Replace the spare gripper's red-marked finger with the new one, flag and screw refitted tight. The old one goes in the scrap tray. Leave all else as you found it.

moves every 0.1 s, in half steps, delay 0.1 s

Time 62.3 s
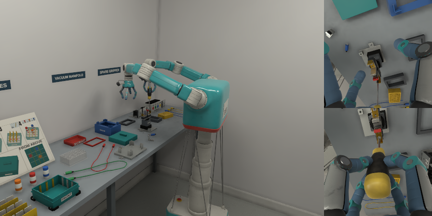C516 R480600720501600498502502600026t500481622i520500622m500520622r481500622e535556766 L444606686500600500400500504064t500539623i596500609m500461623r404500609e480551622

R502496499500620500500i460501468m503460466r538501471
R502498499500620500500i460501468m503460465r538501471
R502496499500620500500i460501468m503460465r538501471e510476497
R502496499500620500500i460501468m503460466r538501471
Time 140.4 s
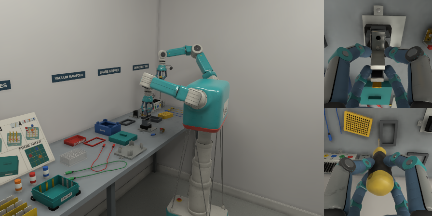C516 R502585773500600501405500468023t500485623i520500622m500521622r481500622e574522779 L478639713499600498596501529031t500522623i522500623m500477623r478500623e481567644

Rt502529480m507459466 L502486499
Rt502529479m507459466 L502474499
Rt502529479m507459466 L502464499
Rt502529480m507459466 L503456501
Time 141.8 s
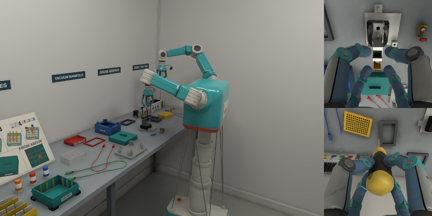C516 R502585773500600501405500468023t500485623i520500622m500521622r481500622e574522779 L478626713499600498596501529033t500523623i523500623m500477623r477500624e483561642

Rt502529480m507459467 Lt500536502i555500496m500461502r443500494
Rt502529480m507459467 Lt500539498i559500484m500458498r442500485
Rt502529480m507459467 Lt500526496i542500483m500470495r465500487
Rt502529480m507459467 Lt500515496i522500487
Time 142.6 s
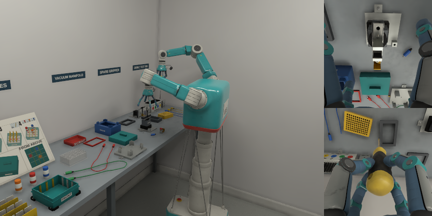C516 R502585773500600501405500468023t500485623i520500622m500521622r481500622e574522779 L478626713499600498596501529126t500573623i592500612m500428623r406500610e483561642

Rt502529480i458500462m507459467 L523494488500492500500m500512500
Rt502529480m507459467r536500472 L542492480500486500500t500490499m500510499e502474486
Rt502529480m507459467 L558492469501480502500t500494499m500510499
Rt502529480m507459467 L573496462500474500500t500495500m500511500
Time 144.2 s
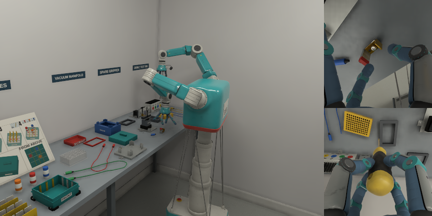C516 R502585773500600501405500468023t500485623i520500622m500521622r482500622e574522779 L512657697497600495549506587029t500526623i592500612m500483624r403500608e485561647

Rt502529480m508459467 Lt500490500m500502499
Rt502529480m508459466 Lt500497498i503500497m500508497r501500501
Rt502529480m508459466r536500471 Lt500497500i504500497m500501500r501500500
Rt502529480m508459466 Lt500497499m500504499
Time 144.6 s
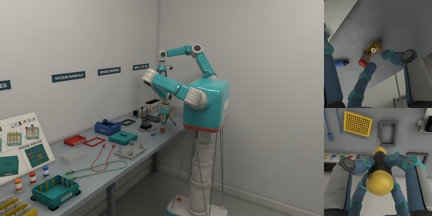C516 R502585773500600501405500468023t500485623i520500622m500521622r482500622e574522779 L512658697497600495549506587014t500516622i592500612m500489622r404500609e485562648

Rt502529480m508459466 Lt500493498i502500498m500508496r502500501
Rt502529480m508459466 Lt500498500i503500497m500499500r498500498
Rt502529480m508459466 Lt500500501i503500497r498500498
Rt502529480m508459466 Li502500498r498500498
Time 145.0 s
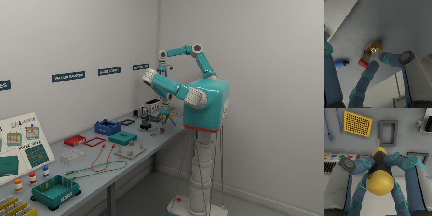C516 R502585773500600501405500468023t500485623i520500622m500521622r482500622e574522779 L512658697497600495549506587006t500512622i593500611m500492621r408500612e485562648

Rt502529480m508459466
Rt502529480m508459466 Lm500498501r498500498
Rt502529479m508459466 Li502500498
Rt502529479m508459466 Li504500496r496500497
Rt502529480m508459466 L502500499500498500500
Rt502529480m508459466 L502506499
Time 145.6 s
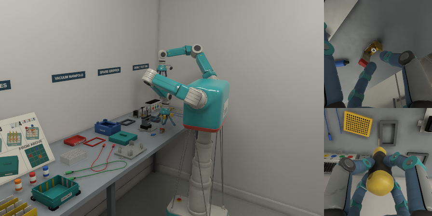C516 R502585773500600501405500468023t500485623i520500622m500521622r482500622e574522779 L512658697497600495549506587012t500513623i592500612m500487623r409500613e485562648

Rt502529480m508459466 L502516499r497500497
Rt502529480m508459466 L502526499r497500497
Rt502529480m508459466 L503530501r497500497
Rt502529480m508459466 L503528501
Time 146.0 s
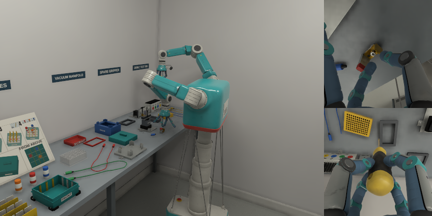C516 R502585773500600501405500468023t500485623i520500622m500521622r482500622e574522779 L512662697497600495549506587012t500513623i592500612m500487623r407500611e485564649

Rt502529480m508459466 L500522500
Rt502529480m508459466 L502516499
Rt502529480m508459466 L502508499
Rt502529480m508459466 L502502499
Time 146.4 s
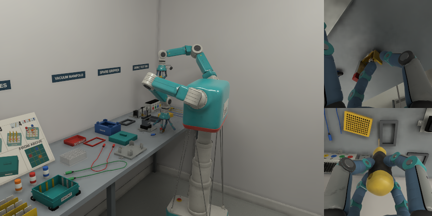C516 R502585773500600501405500468023t500485623i520500622m500521622r482500622e574522779 L512667698497600495549506587012t500513623i592500612m500487623r407500611e485568650

Rt502529480m508459466 L502500499
Rt502529480m508459467
Rt502529480m508459467
Rt502529480m508459467
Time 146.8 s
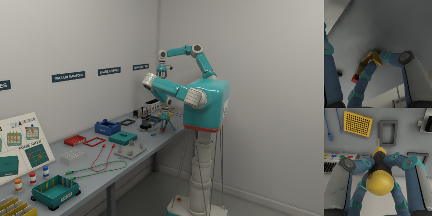C516 R502585773500600501405500468023t500485623i520500622m500521622r482500622e574522779 L512668698497600495549506587012t500513623i592500612m500487623r407500611e485569651

Rt502529480m508459467
Rt502529480m508459467 Lt500495500m500505500
Rt502529480m508459467
Rt502529480m508459467 Lt500495500m500505500
Rt502529480m508459467 Lt500495500m500505500
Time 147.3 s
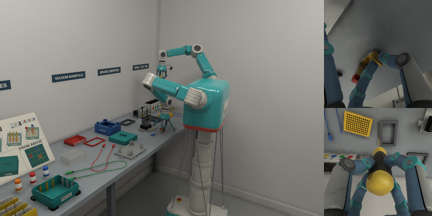C516 R502585773500600501405500468023t500485623i520500622m500521622r482500622e574522779 L512668698497600495549506587004t500509623i592500612m500491623r407500611e485569651

Rt502529480m508459467 Lt500495500m500505500
Rt502529480m508459467 Lt500499499m500502499
Rt502529480m508459467 Lt500496496i503500497m500507495r498500498
Rt502529480m508459467 Lt500493495i501500500m500512492r501500501
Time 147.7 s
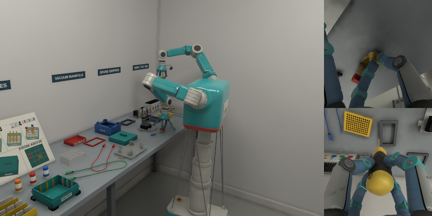C516 R502585773500600501405500468023t500485623i520500622m500521622r482500622e574522779 L512668698497600495549506587000t500507624i592500612m500493624r407500611e485569650

Rt502529480i458500463m508459467 Lt500491495i497500502m500513492r504500503
Rt502529480m508459467 L502494499i496500503m500512493r505500504
Rt502529480m508459467 L502490499i495500504r505500504
Rt502529480m508459467 L502486499i494500504r505500504
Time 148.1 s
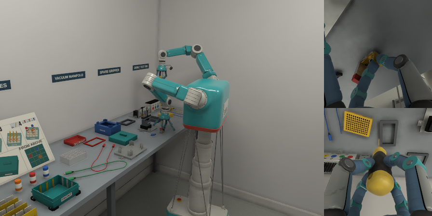C516 R502585773500600501405500468023t500485623i520500622m500521622r482500622e574522779 L512667697497600495549506587000t500506623i589500614m500494623r411500614e485569650

Rt502529480m508459467 L502484499
Rt502529480m508459467 L502482499
Rt502529480m508459467 L503478501i496500502
Rt502529480m508459467 L500474500i496500502
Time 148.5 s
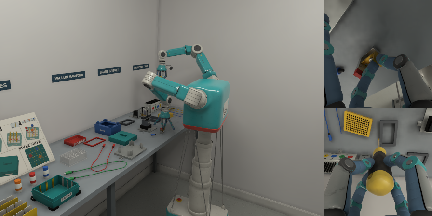C516 R502585773500600501405500468023t500485623i520500622m500521622r482500622e574522779 L512664697497600495549506587000t500506623i584500618m500494623r415500617e485567650

Rt502529480m508459467 L500476500i495500502
Rt502529480m508459467 L502482499i496500502
Rt502529480m508459467 L502490499i496500502
Rt502529480m508459467 L502494499
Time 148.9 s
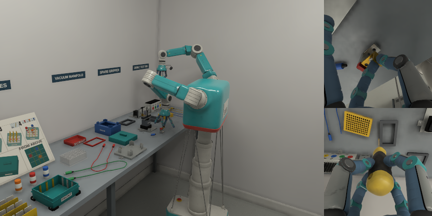C516 R502585773500600501405500468023t500485623i520500622m500521622r482500622e574522779 L512660698497600495549506587000t500506623i578500621m500494623r415500617e485564648

Rt502529480m508460467
Rt502529480m508460467
Rt502529480m508459467
Rt502529480m508459467 L502494499
Rt502529480m508460467 L502486499
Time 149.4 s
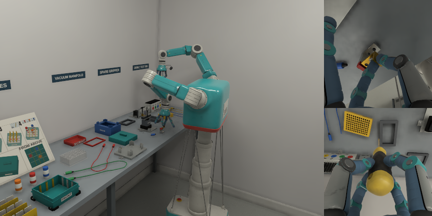C516 R502585773500600501405500468023t500485623i520500622m500521622r482500622e574522779 L512660698497600495549506587000t500506623i576500622m500494623r415500617e485564648

Rt502529480m508460467 L498468501
Rt502529480m508460467 L494448501
Rt502529480m508460467 L487428505
Rt502529480m508460467 L475414509503500501500e503450471
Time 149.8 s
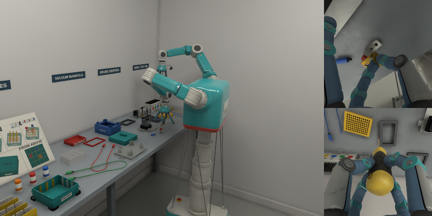C516 R502585773500600500405500468023t500485623i520500622m500521622r482500622e574522779 L511652698497600495549506587000t500506623i576500622m500494623r415500617e485560646

Rt502529480m508460467 L466404513
Rt502529480m508460467 L463400515
Rt502529480m508460467 L459410521
Rt502529480m508460467 L457430534501500502500
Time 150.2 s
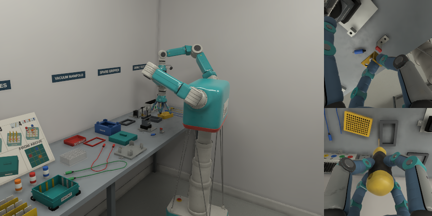C516 R502585773500600501405500468023t500485623i520500622m500521622r482500622e574522779 L503632701497600497549505587000t500506623i576500622m500494623r415500617e485550640

Rt502529480m508460467 L454454549
Rt502529480m508460467 L451476562
Rt502529480m508460467 L451492566
Rt502529480m508460467 L456500566
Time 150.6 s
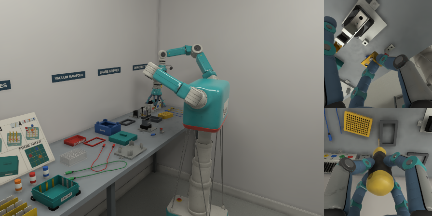C516 R502585773500600501405500468023t500485623i520500622m500521622r482500622e574522779 L492624713496600497549505587000t500506623i576500622m500494623r415500617e487550643

Rt502529480m508460467 L462508556
Rt502529480m508460467 L470520538
Rt502529480m508460467 L480530517
Rt502529480m508460467 L490534503
